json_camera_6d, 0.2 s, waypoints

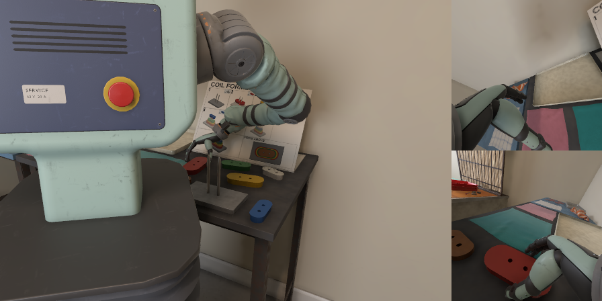R -98 37 1025, -22 96 -14, -92 -16 35, 67, tips 13 0 104, 18 79 105, 3 79 105. L -389 -263 968, -4 94 34, 22 34 -92, 81, tips 13 10 103, 18 -89 104, 3 -90 105. Base. Camera 407, 3 -94 -34
{"right": {"position": [-0.098, 0.037, 1.025], "rotation": [-0.316, -0.211, -0.925, -0.923, -0.159, 0.351], "gripper": 0.067, "thumb": [0.013, 0.000, 0.104], "index": [0.018, 0.079, 0.105], "middle": [0.003, 0.079, 0.105]}, "left": {"position": [-0.389, -0.263, 0.968], "rotation": [0.975, -0.041, 0.219, 0.220, 0.335, -0.916], "gripper": 0.081, "thumb": [0.013, 0.010, 0.103], "index": [0.018, -0.089, 0.104], "middle": [0.003, -0.090, 0.105]}, "base": [0.000, 0.000, 0.000]}

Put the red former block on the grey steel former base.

{"right": {"position": [-0.097, 0.039, 1.026], "rotation": [-0.316, -0.211, -0.925, -0.923, -0.159, 0.352], "gripper": 0.067, "thumb": [0.013, 0.000, 0.104], "index": [0.018, 0.079, 0.105], "middle": [0.003, 0.079, 0.105]}, "left": {"position": [-0.389, -0.263, 0.968], "rotation": [0.975, -0.042, 0.218, 0.220, 0.336, -0.916], "gripper": 0.081, "thumb": [0.013, 0.010, 0.103], "index": [0.018, -0.089, 0.104], "middle": [0.003, -0.090, 0.105]}, "base": [0.000, 0.000, 0.000]}
